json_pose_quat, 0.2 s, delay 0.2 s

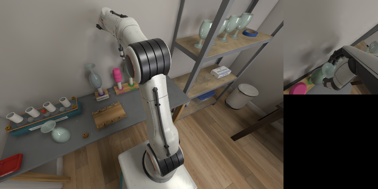R 730 -112 334, 0 -1 -100, 49 -87 1, 68, tips 22 21 176, 34 110 178, 9 111 177, -14 59 80, -31 59 72. Base. Camera 12 123 763, 58 -28 -76, -44 -90 0
{"arm": {"position": [0.730, -0.112, 0.334], "rotation": [0.006, 0.967, 0.254, 0.001], "gripper": 0.068, "thumb": [0.022, 0.021, 0.176], "index": [0.034, 0.110, 0.178], "middle": [0.009, 0.111, 0.177], "ring": [-0.014, 0.059, 0.080], "little": [-0.031, 0.059, 0.072]}, "base": [0.000, 0.000, 0.000]}

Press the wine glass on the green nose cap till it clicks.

{"arm": {"position": [0.730, -0.112, 0.323], "gripper": 0.055, "thumb": [0.022, 0.024, 0.177], "index": [0.034, 0.109, 0.178], "middle": [0.009, 0.110, 0.177], "ring": [-0.014, 0.060, 0.079], "little": [-0.031, 0.060, 0.072]}}
